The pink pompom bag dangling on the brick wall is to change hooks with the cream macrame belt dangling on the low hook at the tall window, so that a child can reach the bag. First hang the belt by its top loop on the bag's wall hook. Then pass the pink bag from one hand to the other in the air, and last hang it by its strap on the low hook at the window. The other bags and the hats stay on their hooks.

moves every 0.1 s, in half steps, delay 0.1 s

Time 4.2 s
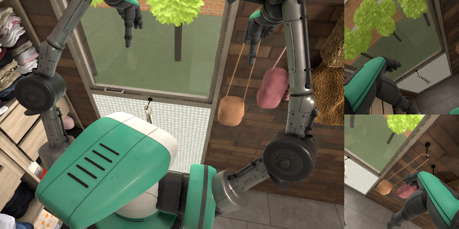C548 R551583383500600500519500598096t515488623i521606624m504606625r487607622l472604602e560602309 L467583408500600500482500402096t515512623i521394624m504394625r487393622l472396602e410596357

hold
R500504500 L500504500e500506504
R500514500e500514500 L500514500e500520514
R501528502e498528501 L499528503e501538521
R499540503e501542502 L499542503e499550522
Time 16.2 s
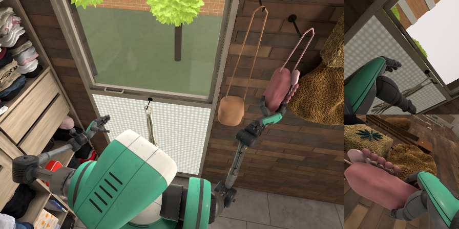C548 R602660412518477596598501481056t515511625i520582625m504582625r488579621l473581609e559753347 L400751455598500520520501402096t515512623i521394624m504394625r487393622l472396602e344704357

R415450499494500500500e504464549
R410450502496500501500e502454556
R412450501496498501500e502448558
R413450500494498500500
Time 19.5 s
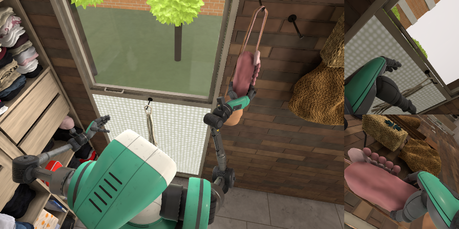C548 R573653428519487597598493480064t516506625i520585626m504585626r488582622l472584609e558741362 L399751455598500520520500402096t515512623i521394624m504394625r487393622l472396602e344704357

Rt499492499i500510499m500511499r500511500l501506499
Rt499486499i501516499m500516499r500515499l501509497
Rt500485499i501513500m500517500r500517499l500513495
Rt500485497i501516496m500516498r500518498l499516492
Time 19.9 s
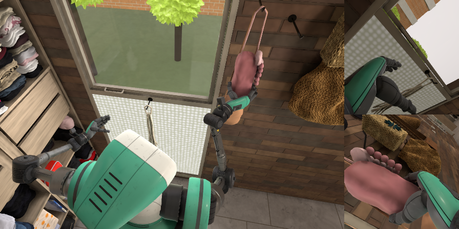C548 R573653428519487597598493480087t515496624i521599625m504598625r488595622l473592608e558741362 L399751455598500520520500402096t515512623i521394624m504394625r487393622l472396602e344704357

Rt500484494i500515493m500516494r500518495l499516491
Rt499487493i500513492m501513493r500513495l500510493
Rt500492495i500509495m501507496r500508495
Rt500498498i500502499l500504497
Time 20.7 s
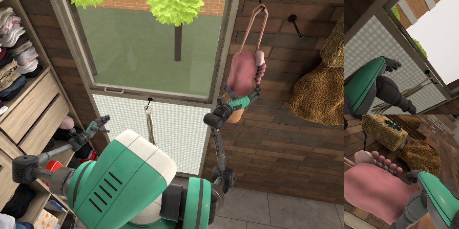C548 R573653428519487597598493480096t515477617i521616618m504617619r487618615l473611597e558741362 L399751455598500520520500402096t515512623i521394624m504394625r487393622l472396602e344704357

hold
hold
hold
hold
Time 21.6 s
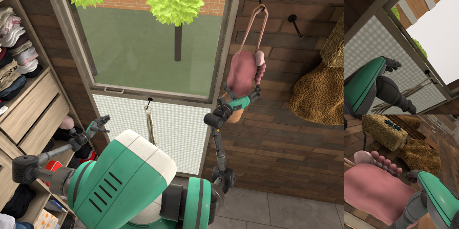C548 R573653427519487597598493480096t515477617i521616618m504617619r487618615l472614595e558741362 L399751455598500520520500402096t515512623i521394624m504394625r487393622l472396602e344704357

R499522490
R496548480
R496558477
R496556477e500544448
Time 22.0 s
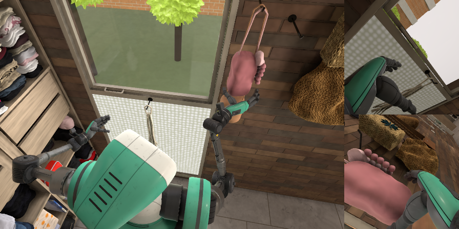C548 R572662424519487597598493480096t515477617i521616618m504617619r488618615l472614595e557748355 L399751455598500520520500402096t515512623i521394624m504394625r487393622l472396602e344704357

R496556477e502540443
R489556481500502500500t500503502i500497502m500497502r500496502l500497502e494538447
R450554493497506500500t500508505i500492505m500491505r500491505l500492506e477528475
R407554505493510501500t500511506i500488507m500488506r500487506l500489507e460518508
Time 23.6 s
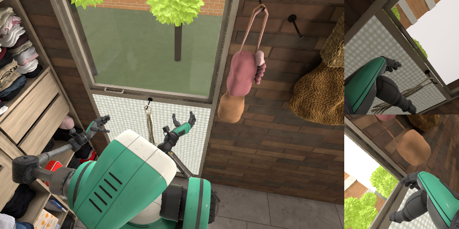C548 R507722444491509599599493510077t515503626i521593626m505597625r488597622l473598606e539763345 L399751455598500520520500402096t515512623i521394624m504394625r487393622l472396602e344704357

R426580555490474501500e485500507
R426580552489474499500e481500511
R426578552489476499500e478498514
R425580550488478502500e473496518
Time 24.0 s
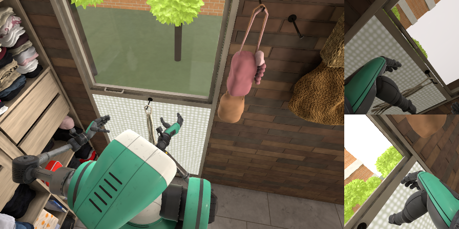C548 R490740455473516595596495528085t515497624i521597625m505597625r488597622l473598606e535763347 L399751455598500520520500402096t515512623i521394624m504394625r487393622l472396602e344704357

R425580548488478502500e470492520
R422580547489478499500e467490523
R421580546489478499500e462488527
R427576541490480501500e462488527
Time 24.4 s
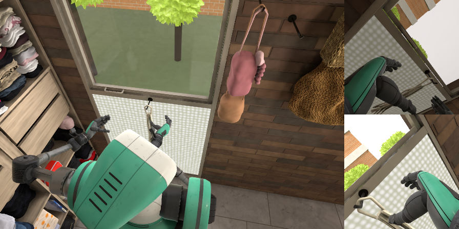C548 R473758465458523588590499543085t515497624i521597625m505597625r488597622l473598606e527761353 L399751455598500520520500402096t515512623i521394624m504394625r487393622l472396602e344704357

R455546525493488501500
R486514509
hold
hold
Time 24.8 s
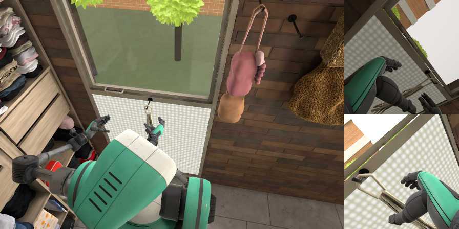C548 R467765468454526585588500548085t515497624i521597625m505597625r488597622l473598606e524760355 L399751455598500520520500402096t515512623i521394624m504394625r487393622l472396602e344704357

hold
hold
R485504526500496500500t500502500i500499500r500497500l500498501e490484522
R470508549500494500500t500509501i500495501m500498500r500494500l500495502e483462548
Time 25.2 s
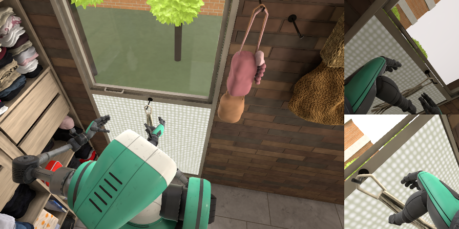C548 R466765470453526584587500549084t515498624i521597625m505597625r488597622l473597606e523759356 L399751455598500520520500402096t515512623i521394624m504394625r487393622l472396602e344704357

R465510558500494500500t500503500i500497500r500498500l500498501e481450561
R470510554499494498500t500504500i500495500m499495500r500496500l500497501e480450556
R483504533m499495500r500498500e486468533
Rt500510500i500496500m500497500e496486511
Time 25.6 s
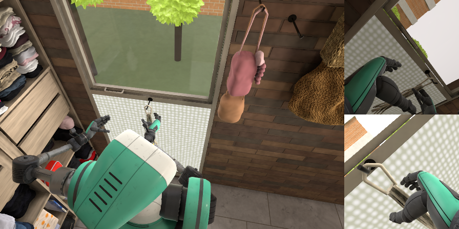C548 R460767481450526582585500552074t515503625i521591625m504592625r488592622l473593608e519749367 L399751456598500520520500402096t515512623i521394624m504394625r487393622l472396602e344704357

R500498500500500500500t499500500i500499500m500498500
R502500499t500506500i500496500m500498500r500495500l500496501
Rt501514499i500490500m500494499r500493500l500493501
Rt500504500i500495500m500496500r500496500l500492501
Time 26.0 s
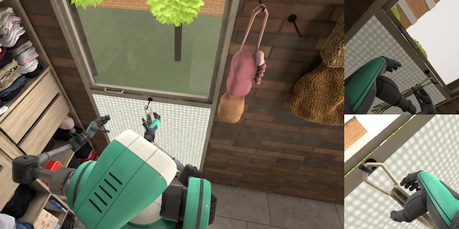C548 R460767481450526582585500552062t515511625i521586625m504589625r488587622l473589609e519749367 L399751455598500520520500402096t515512623i521394624m504394625r487393622l472396602e344704357

Rt500505500i500493500m500492500r500493500l500489500
Rt500496500i500491500m500488500r500499500l500487500
Rt500497500i500488500m500488500r500501500l500488500
Ri500488500m500488500l500494500
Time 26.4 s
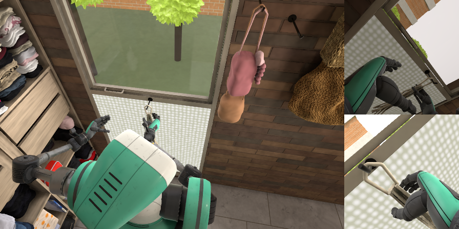C548 R460767481450526582585500552049t515512625i521576626m504577625r488584622l473574609e519749367 L399751455598500520520500402096t515512623i521394624m504394625r487393622l472396602e344704357

Rt500501500i500499500m500492500r499500500
Rt500516498i500497499m500500499r500498500l500501500
Rt501529495i500492498m500500499r500497500
Rt502533492i500486496m500497498r500496500
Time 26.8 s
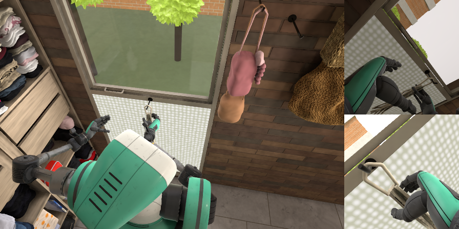C548 R460767481450526582585500552043t515515624i521574625m504573625r487584622l472574609e519749367 L399751455598500520520500402096t515512623i521394624m504394625r487393622l472396602e344704357

Rt502529493i500485496m500494498r500496500l500497500
Rt502530493i499481496m500490498r500496500
Rr500496500
Ri499483497r500496499l500496500
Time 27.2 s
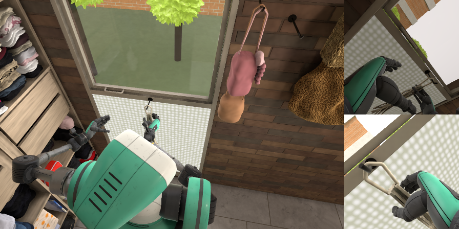C548 R460767481450526582585500552040t515516624i521572624m504570625r487580622l472574609e518749367 L399751455598500520520500402096t515512623i521394624m504394625r487393622l472396602e344704357

R500496500t502531492m501493498l501496500
R500480500e511492509
R502460499e521484516
R501456492e527482516
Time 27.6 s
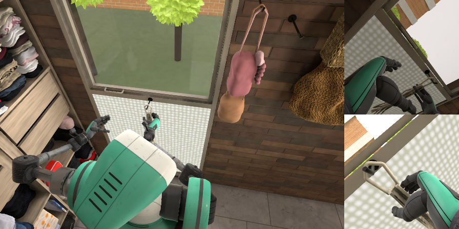C548 R460763481450526583585500552040t516516624i521572624m505570625r487579621l472573609e521747369 L399751455598500520520500402096t515512623i521394624m504394625r487393622l472396602e344704357

R496464480e526488509
R494478458e522510492
R491490440
R489496431
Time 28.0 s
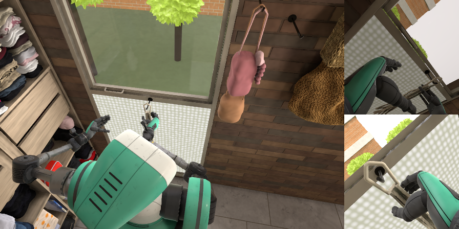C548 R458758472450526582585500552040t516516624i521572624m505570625r487579621l472573609e526749368 L399751455598500520520500402096t515512623i521394624m504394625r487393622l472396602e344704357

R496490433501498502500
R524462448503492500500e557510481
R553432463503484500500e589492488
R568416469501480502500e602480487
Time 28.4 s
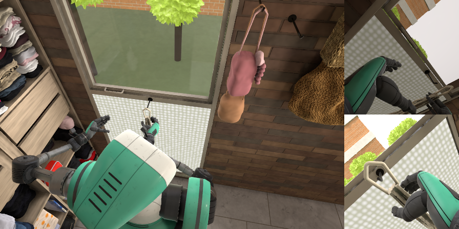C548 R463750461445526580582500557040t516516624i520572624m505570625r487579621l472573609e538751363 L399751455598500520520500402096t515512623i521394624m504394625r487393622l472396602e344704357

R571414469501478502500e598474483
R568412469503482500500e591468481
R565412469503484500500e584464481
R565412469503488500500e577460479
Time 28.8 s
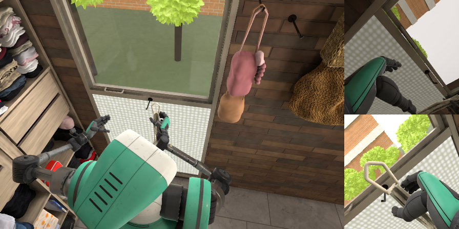C548 R477732453435525572574500567040t516516624i520572624m505570625r487579621l472573609e558745359 L399751455598500520520500402096t515512623i521394624m504394625r487393622l472396602e344704357

R565412469503490500500e571456479
R564410467e568450479
R562412465501496502500e564442480
R561410464501500502500e557442478
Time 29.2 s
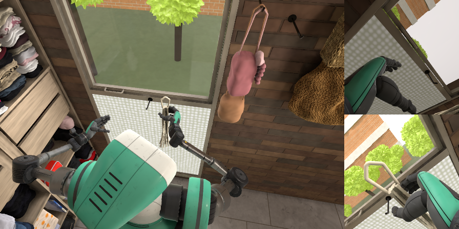C548 R491713446431523569571500571040t516516624i520572624m505570625r487579621l472573609e573734355 L399751455598500520520500402096t515512623i521394624m504394625r487393622l472396602e344704357

R561412464e547450476
R557412462501506502500t500532492i500484497r501497500e542452478
R557412459501508502500
R557412459501510502500
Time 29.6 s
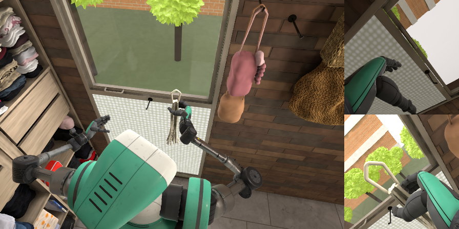C548 R504694437434522571573500568040t516516624i521572625m505570625r488579621l472573609e582723350 L399751455598500520520500402096t515512623i521394624m504394625r487393622l472396602e344704357

R556414458500512500500
R556414455498514501500e525450484
R558416454498514501500
R558418451500516500500
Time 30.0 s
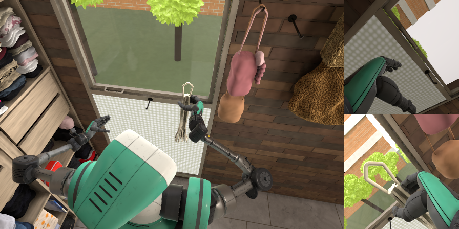C548 R516675428441522578580501560040t516516624i521572625m505570625r488579621l473573609e587713346 L399751455598500520520500402096t515512623i521394624m504394625r487393622l472396602e344704357

R560422450500516500500
R563426447501514502500
R567432443500514503500e522464455
R570436441498514501500e520462449
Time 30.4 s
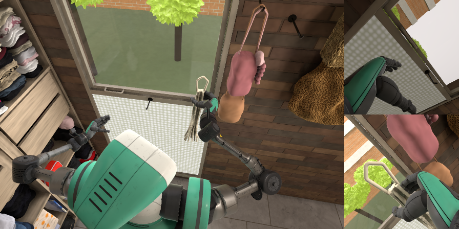C548 R530659417450522584586502551040t516516624i521572625m505570625r488579621l473573609e591705339 L399751455598500520520500402096t515512623i521394624m504394625r487393622l472396602e344704357

R572436442500512500500
R577440448500510500500
R581444453499510498500
R586448456499508498500
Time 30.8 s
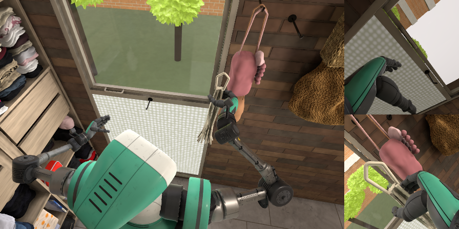C548 R547646405457522588590502544040t516516624i521572625m505570625r488579621l473573609e595699327 L399751455598500520520500402096t515512623i521394624m504394625r487393622l472396602e344704357

R590450461500506500500
R592450469500504500500m499494498r500497500l502497500
R595450480e500496484
R596450492499502498500
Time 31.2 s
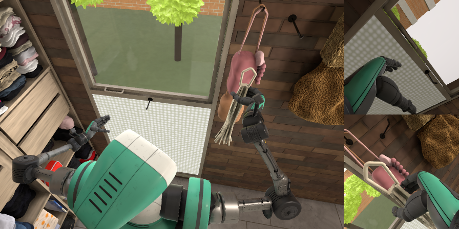C548 R567635398460523589591502541040t515516624i521572625m504570625r488579622l473573609e596698317 L399751455598500520520501402096t515512623i521394624m504394625r487393622l472396602e344704357

R598452504499500498500
R595452514499498498500
R596454524499496498500
R592452537500494497500
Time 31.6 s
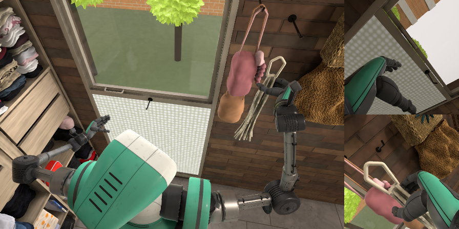C548 R589625400458525587590501543040t515516624i521572625m504570625r488579622l473573609e595695324 L399751455598500520520501402096t515512623i521394624m504394625r487393622l472396602e344704357

R588454549500494497500
R585454554499494498500
R576456553500494500500
R545472535502498499500
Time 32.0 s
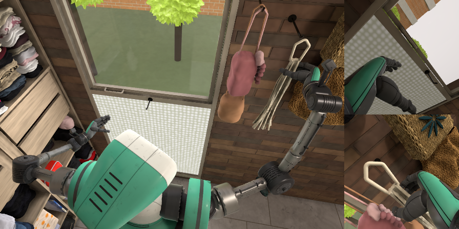C548 R608615411452526584587501549040t515516624i521572625m504570625r488579622l473573609e590684338 L400751455598500520520500402096t515512623i521394624m504394625r487393622l472396602e344704357

hold
hold
hold
R504502523499502498500
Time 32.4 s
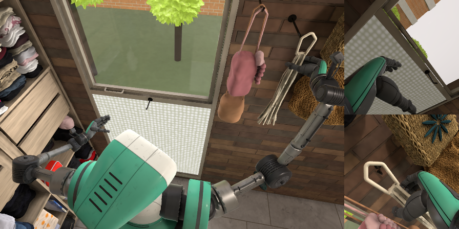C548 R610614412453526585587500548040t515516624i521572625m504570625r488579622l473573609e589682339 L399751455598500520520500402096t515512623i521394624m504394625r487393622l472396602e344704357

R510504549
R509504563499502498500
R509502563
R510502562
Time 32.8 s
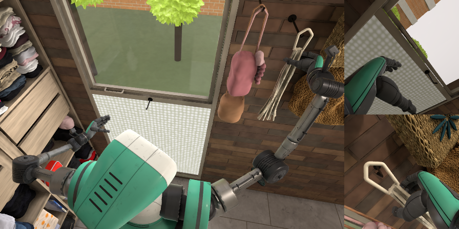C548 R612615424454527585588499548040t515516624i521572625m504570625r488579622l473573609e586679345 L399751455598500520520500402096t515512623i521394624m504394625r487393622l472396602e344704357

R511502556
R506512542
R504526526
R503538510
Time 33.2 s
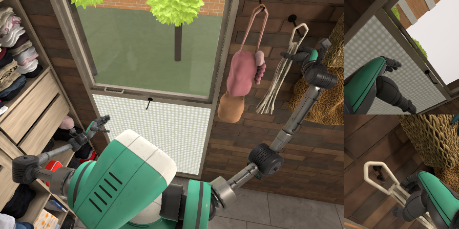C548 R614618434454527585588499547040t515516624i521572625m504570625r488579622l473573609e584679349 L399751455598500520520500402096t515512623i521394624m504394625r487393622l472396602e344704357

R503540500i500485498l501498500
R500524497
R500508497
hold
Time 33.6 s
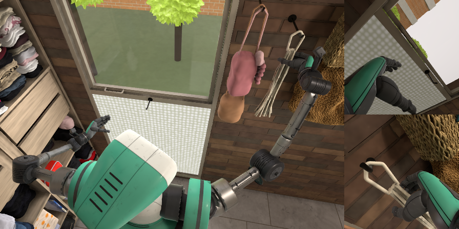C548 R614624434455527585588499547041t515516624i521573625m504570625r488579622l473573609e586685347 L400751455598500520520500402096t515512623i521394624m504394625r487393622l472396602e344704357

Rt500531492i500483496
Rt500524495i500487498m500496499l500498500
Rt500508499i500496500m500498500r500499500l500499500
Rt500499500i500501500m500501500r500501500l500501500
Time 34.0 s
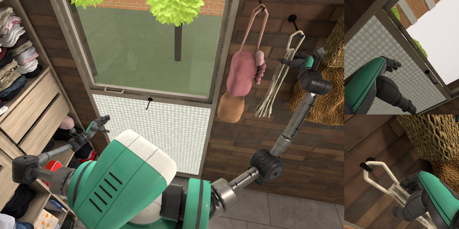C548 R614624434455527585588500547042t516515624i521573625m504570625r488579622l473573609e586685347 L399751455598500520520500402096t515512623i521394624m504394625r487393622l472396602e344704357

Ri500501500m500501500r500502500l500502500
Rt499499500i500502500m500502500r500503500l500503500
Rt499499500i500502500m500503500r500503500l500503500
Rt499496500i500505500m500508500r500506500l501507500
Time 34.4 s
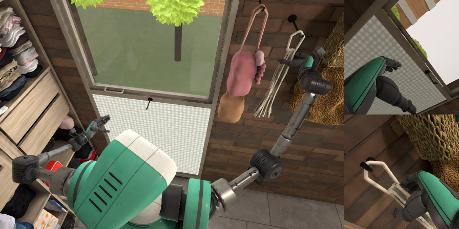C548 R614624434455527585588499547047t516513624i521577625m504573625r488582622l473576609e586685347 L399751455598500520520500402096t515512623i521394624m504394625r487393622l472396602e344704357

Rt499490500i500512500m500514500r500510500l500513500
Rt500487500i500515500m500517500r500514500l501512499
Rt500490500i500512500m500514500r500511500l500509498
Rt500495500r500505500l500505498
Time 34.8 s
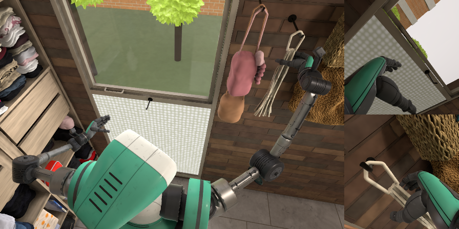C548 R614624434455527585588499547075t515501624i521591626m504590625r488596622l473589609e586685347 L399751455598500520520500402096t515512623i521394624m504394625r487393622l472396602e344704357

Rr500499500
Rr500497500l500502500
hold
hold
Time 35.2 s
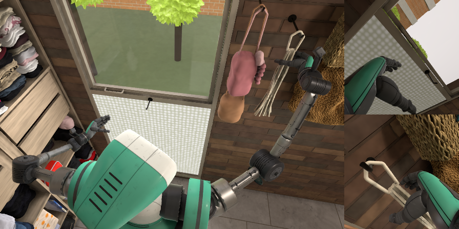C548 R614624434455527585588499547078t515500624i521593626m504593625r488594622l473593608e586685347 L399751455598500520520500402096t515512623i521394624m504394625r487393622l472396602e344704357

R512504477l500502499
R525510452
R533514440e522518458
R525508440500500497500t500499500i500502500m500502500r500502500l499504499e521514456
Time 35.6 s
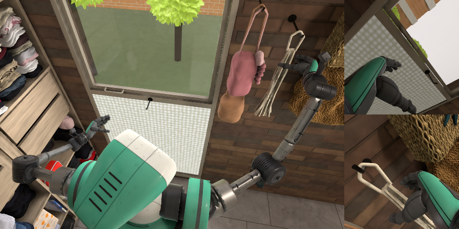C548 R618626426455527585588499547078t515500624i521593626m504593625r488594622l473593608e589688342 L399751455598500520520500402096t515512623i521394624m504394625r487393622l472396602e344704357

R486480434503506485500
R441452427504512471500t500497500i500503500m500503500r500503500l499504498
R412440430507514462500i500503500m501503500l500503499
R403438441513512460500t500497500r500502500
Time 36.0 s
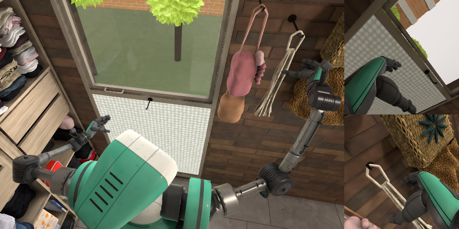C548 R609618411467531589590481540084t515497624i521596626m504596625r488597622l472597606e593690333 L400751455598500520520500402096t515512623i521394624m504394625r487393622l472396602e344704357

R400440459520510462500t500497500i500503500m500504500r500503500l500502499
R398440476527506461500r500503500l500502499
R395440494537500461500t500496500i500504500m500504500r500505499l500503498
R396440504547498463500r500503499e502514506
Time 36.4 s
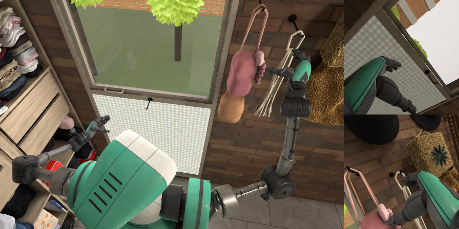C548 R587605405480520596581448527092t515493624i521600626m504600625r488600622l472600605e593690333 L399751455598500520520500402096t515512623i521394624m504394625r487393622l472396602e344704357

R401448513557496465500t500496499i500504499m500505500r500505500l500503498e500528506
R408460518565494466500i500502500m500503500r500502500l500501500e499548517
R419482519570494472500t500495498i500505498m500506499r500505500l500504498e490568537
R429508518571494479500t500499500i500502499m500501500r500501500l500501500e470598570
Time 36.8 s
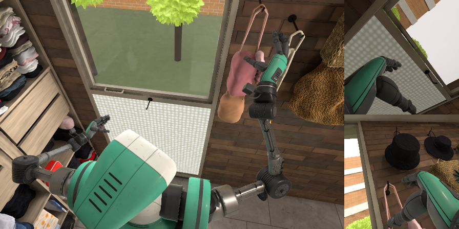C548 R567595408478480596564423499096t515489623i521604625m504605625r488605622l472603603e592699337 L399751455598500520520501402096t515512623i521394624m504394625r487393622l472396602e344704357

R448546515560506494500t500494498i500506497m500506498r500506498l500504497e443626593
R467576510549518511500t500495498i500505498m500505498r500505497e411644599
R479594502536526527500t500495497i500505497l500505496e386642588
R488608495516532547500t500495497i500505497m500505497r500505497l500506496e378620569
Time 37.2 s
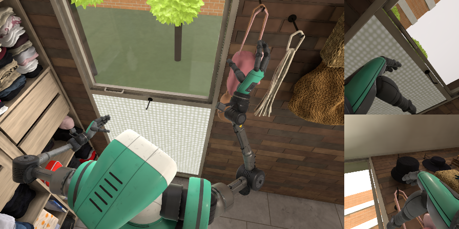C548 R558608410490447584564432465096t515483621i522610622m504611623r487611619l472607600e575728356 L400751455598500520520500402096t515512623i521394624m504394625r487393622l472396602e344704357

R495616488498530562500t500499499i500501499m500501499r500502499l500503498e382590550
R501618489484522568500t500495497i500506496m500505496r500506497l500505496e393560541
R509618495474514572500t500500499i499500500m500501500r500500501l500499500e403536537
R517616504467506572500t500495497i500506497m500505497r500505497l500505496e419516534
